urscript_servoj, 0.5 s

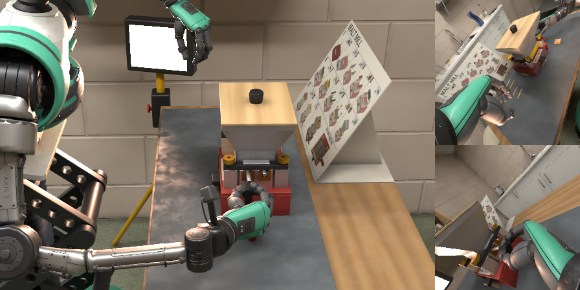R joints 3 33 0 99 116 -48 3, 493 -174 105, 0 100 -8, 100 0 -1, 13, tips 17 30 124, 24 56 125, 10 60 125, -10 43 56, -22 42 51. L joints 66 101 -45 140 99 -56 7, 377 244 236, -1 -1 -100, -82 57 0, 20, tips 15 -29 124, 23 -65 125, 6 -64 125, -10 -41 66, -21 -39 59. Torso joints 213. Base. Camera 386 -1327 858, 3 87 -49, 100 -3 0
servoj([0.0512, 0.5760, 0.0073, 1.7348, 2.0206, -0.8425, 0.0597]) # right
rq_move(220) # right
set_thumb([0.017, 0.030, 0.124]) # right
set_index([0.024, 0.056, 0.125]) # right
set_middle([0.010, 0.060, 0.125]) # right
set_ring([-0.010, 0.043, 0.056]) # right
set_little([-0.022, 0.042, 0.051]) # right
servoj([1.1590, 1.7692, -0.7941, 2.4390, 1.7354, -0.9837, 0.1309]) # left
rq_move(201) # left
set_thumb([0.015, -0.029, 0.124]) # left
set_index([0.023, -0.065, 0.125]) # left
set_middle([0.006, -0.064, 0.125]) # left
set_ring([-0.010, -0.041, 0.066]) # left
set_little([-0.021, -0.039, 0.059]) # left
set_torso([0.213])
set_base([0.000, 0.000, 0.0000])

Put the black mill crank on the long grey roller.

servoj([0.0919, 0.7240, -0.0617, 1.8006, 1.9025, -0.7844, 0.2912]) # right
rq_move(255) # right
set_thumb([0.020, 0.060, 0.111]) # right
set_index([0.022, 0.048, 0.122]) # right
set_middle([0.005, 0.040, 0.114]) # right
set_ring([-0.010, 0.044, 0.055]) # right
set_little([-0.021, 0.041, 0.052]) # right
set_ring([-0.010, -0.041, 0.065]) # left
set_base([0.000, 0.000, 0.0001])
